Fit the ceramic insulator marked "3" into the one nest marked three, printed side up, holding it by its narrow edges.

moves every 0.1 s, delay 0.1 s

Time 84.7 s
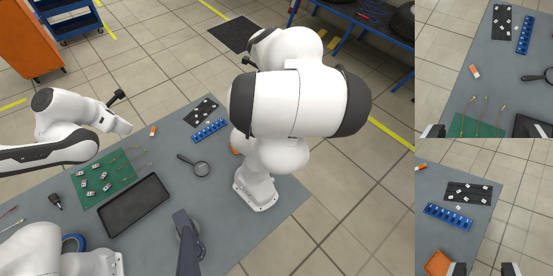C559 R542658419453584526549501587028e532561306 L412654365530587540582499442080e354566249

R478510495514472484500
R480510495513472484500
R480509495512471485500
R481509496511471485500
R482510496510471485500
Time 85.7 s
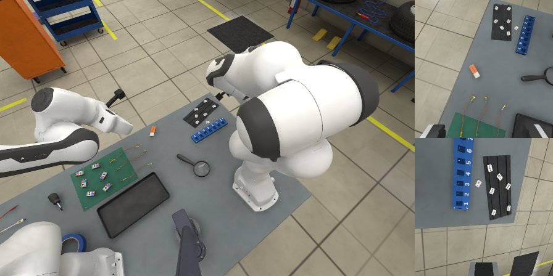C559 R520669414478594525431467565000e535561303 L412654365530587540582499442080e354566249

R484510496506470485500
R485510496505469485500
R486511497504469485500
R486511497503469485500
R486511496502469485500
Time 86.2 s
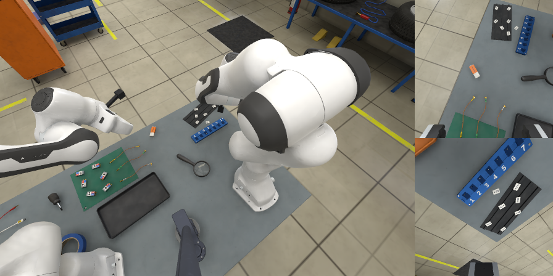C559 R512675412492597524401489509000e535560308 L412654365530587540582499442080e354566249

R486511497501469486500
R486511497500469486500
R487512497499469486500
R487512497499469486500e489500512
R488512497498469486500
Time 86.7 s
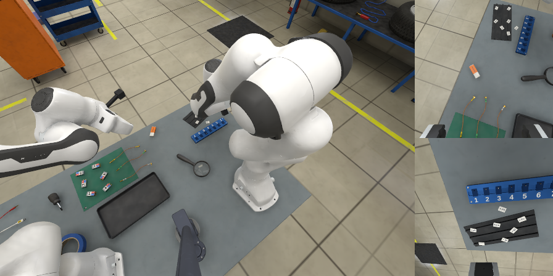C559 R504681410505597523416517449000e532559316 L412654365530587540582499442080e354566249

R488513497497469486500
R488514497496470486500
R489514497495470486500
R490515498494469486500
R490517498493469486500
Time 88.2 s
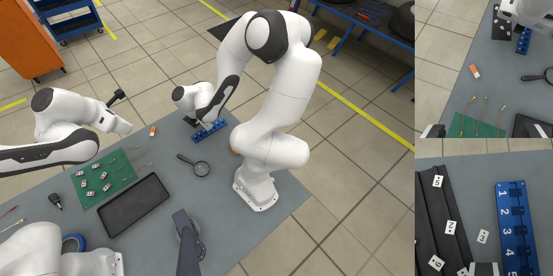C559 R492711408536591522552500415000e545572376 L412654365529587540582499442080e354566249

R501501500
hold
R500500500
R500501500499500502500
R500505500494500509500
R501509500490501517500
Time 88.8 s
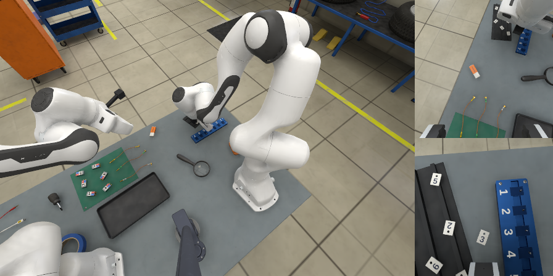C559 R492712408535591522552500414000e545573377 L412654365530587540582499442080e354566249

R500510500487501522500e537512511
R499510499486501524500e544519514 L500500500
R500511500487501522500e543524516
R500513500489501518500e537527515
R500512500494501510500e521521512
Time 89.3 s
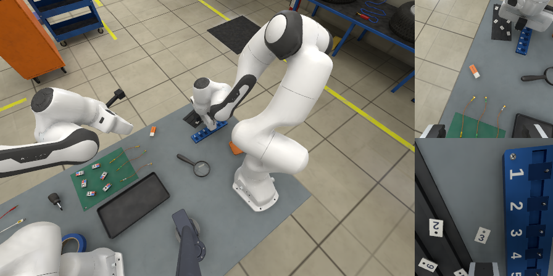C559 R492717408499600499551500414000e564581383 L412654365530587540582499442080e354566249

R500510499
R500506499500500501500
R500503500
hold
hold
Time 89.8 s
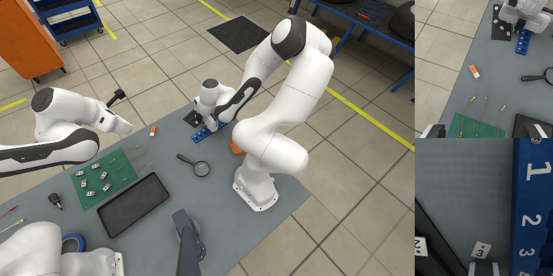C559 R492721408489599494551500414000e569587387 L412654365530587540582499442080e354566249

hold
R501500501
R502501502
R504501503500498500500
R507501504500495500500
R509501505500494500500
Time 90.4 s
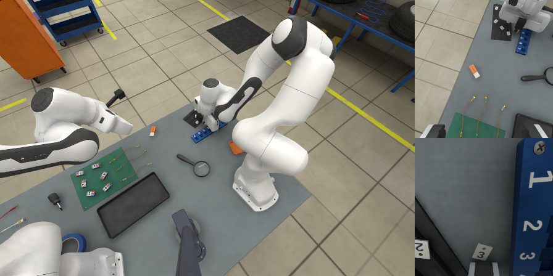C559 R493721409489599493553500415000e570587387 L412654365530587540582499442080e354566249

R511501506500495499500
R513501508
R513501509
R514501511
R515501511
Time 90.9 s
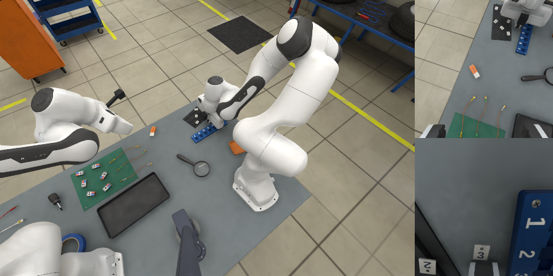C559 R499721412490599493558500418000e573587386 L412654365530587540582499442080e354566249

R514501510
R514501510
R513501510
R513501510
R513501509e509502497
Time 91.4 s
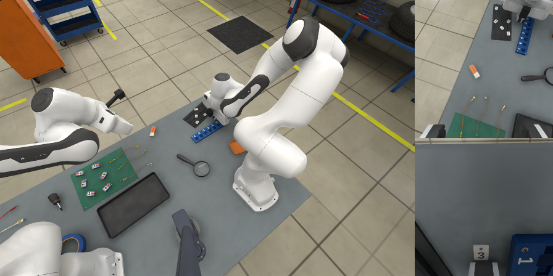C559 R506721418490599492557500418000e578587383 L412654365530587540582499442080e354566249

R499501500500500500510
R500500500500500500505
hold
hold
hold
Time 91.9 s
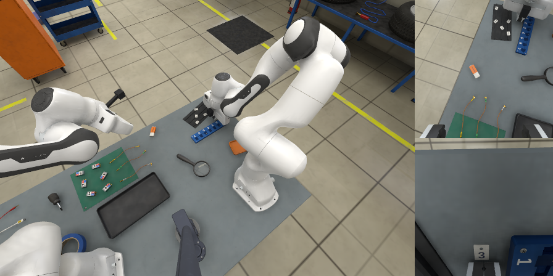C559 R506721418490599493557500418000e578587383 L412654365530587540582499442080e354566249

R500500500
R502501501
R504501503
R507501505500500500500
R509501506
R510501506
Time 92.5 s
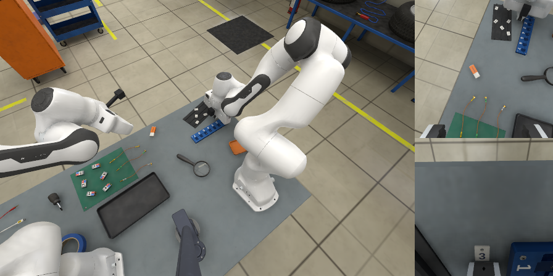C559 R508721419490599493558500418000e579587383 L412654365530587540582499442080e354566249

R512501508
R511501508
R511501508
R510501508
R510501508
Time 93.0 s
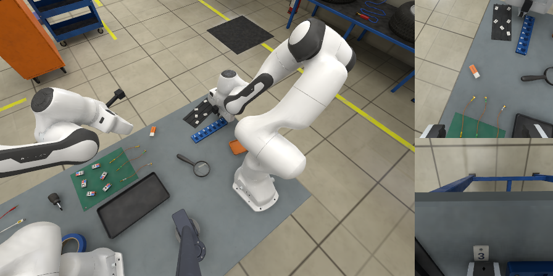C559 R513721423490599492558500418000e582588381 L412654365530587540582499442080e354566249

R499501500
hold
hold
R499501499
hold
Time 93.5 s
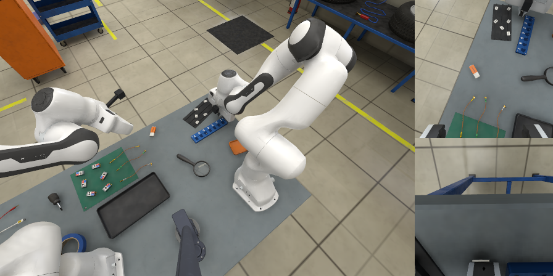C559 R514721423490599493558500418000e582587381 L412654365530587540582499442080e354566249

hold
hold
hold
hold
R500500500501499499500
R501500501502499498500
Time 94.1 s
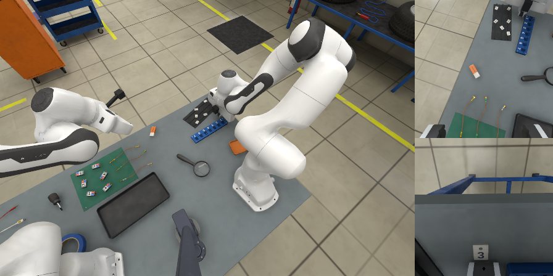C559 R513721423490599493558500418000e582587381 L412654365530587540582499442080e354566249

R503500502502500497500
R504500503502500497500
R505500504502499498500
R506500504502500498500
R506500504501500498500
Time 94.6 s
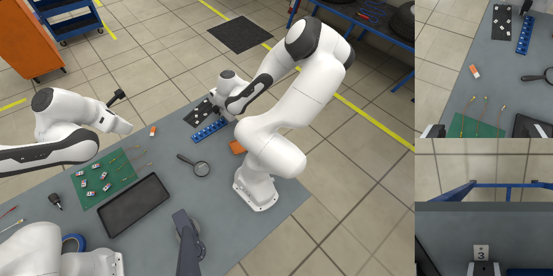C559 R516721424495600497559500419000e579586381 L412654365530587540582499442080e354566249

R505500504
R506501504500500499500
R505501503
R506501504
R506501504
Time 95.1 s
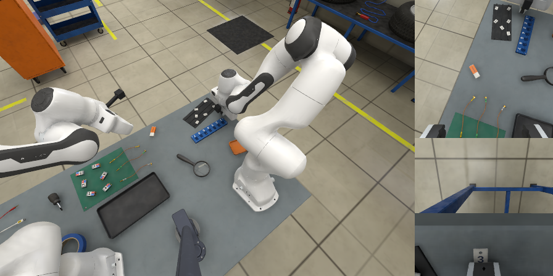C559 R518721426497600497559500419000e579585381 L412654365530587540582499442080e354566249

R505501504
R506501505
R506501505
R505501503
R504501503
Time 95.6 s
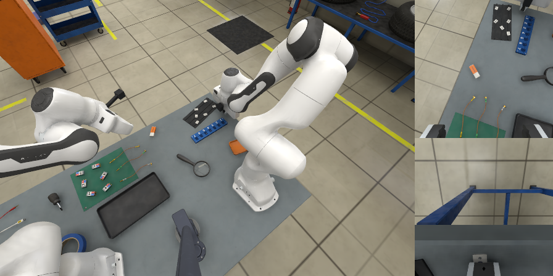C559 R522721429497600497559500419000e580585380 L412654365530587540582499442080e354566249

R503501502
R502501501
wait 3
R500501500
R500500500
R500498500
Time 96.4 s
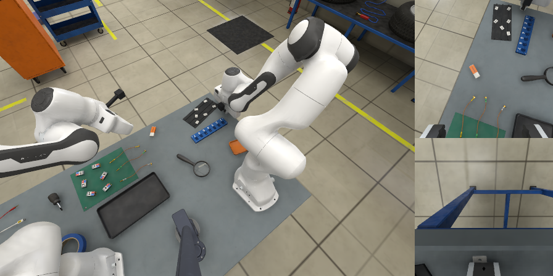C559 R523721430497600497559500419000e581585380 L412654365530587540582499442080e354566249

R498497499
R493497497
R490498495500500501500
R490500495499500502500
R493502497498500502500
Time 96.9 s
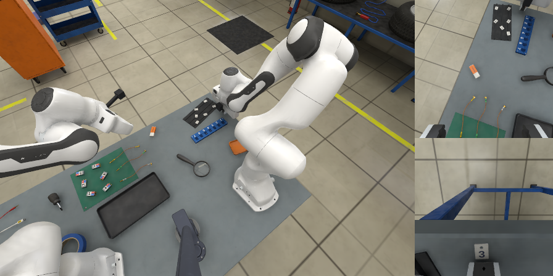C559 R520720428496600497559500419000e580585380 L412654365530587540582499442080e354566249

R497503498
R500503500500500501500
hold
hold
hold
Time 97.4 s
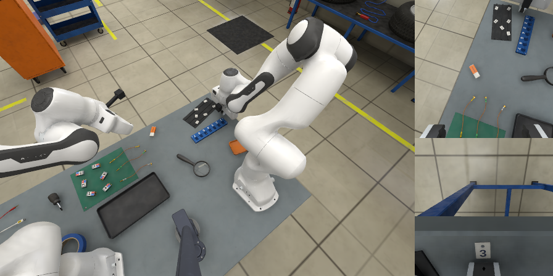C559 R519721428494600496559500419000e580586381 L412654365530587540582499442080e354566249

R500500500
R500501500499500501500
hold
R502500501
R503501502
R503501502e504502499
R503500502e505502499
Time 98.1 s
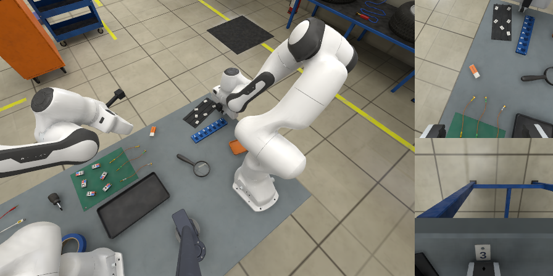C559 R519721428493600495559500419000e581587381 L412654365530587540582499442080e354566249

R503501502
R503501502
R504500502
R504500503
R503501503
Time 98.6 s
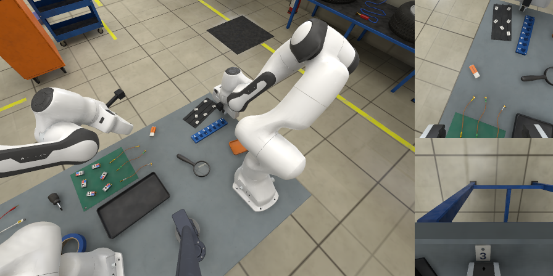C559 R521721429493600495559500419000e583587380 L412654365530587540582499442080e354566249

R503500502
R504500502
R502501502
R501500501
hold
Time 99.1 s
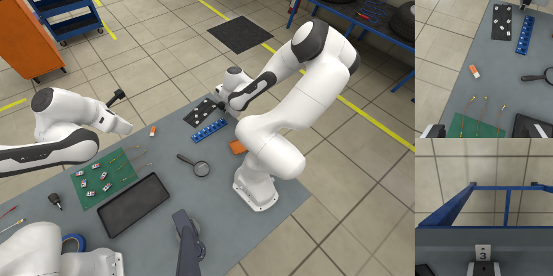C559 R522721430493600495559500419001e584588380 L412654365530587540582499442080e354566249

hold
hold
R499493500500500499519
R499486500502500497500
R503486502508500489500
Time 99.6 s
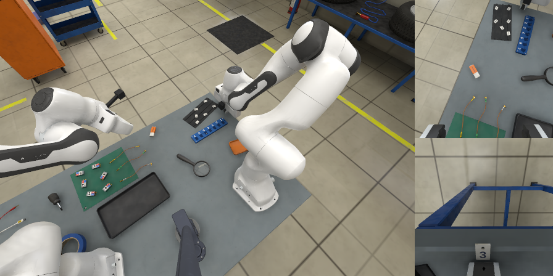C559 R522720430493600495558500419000e583587379 L412654365530587540582499442080e354566249

R508491504514500480500e459474496
R509494507517500476500e458480499
R510498508517500477500e465489502 L500500500
R510503508514500480500e475498508
R509508508511500484500e485506512
